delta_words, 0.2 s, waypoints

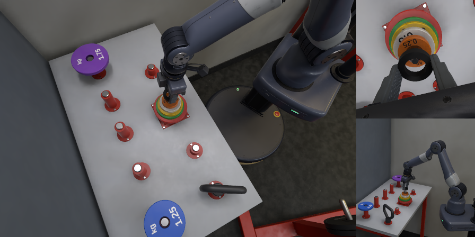R -9 606 322, -8 100 -3, 31 -1 -95, 45. Base. Camera 1558, 3 93 36, 100 -3 0

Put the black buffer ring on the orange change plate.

R left 1 down 14 away 1 close 7 B500500500
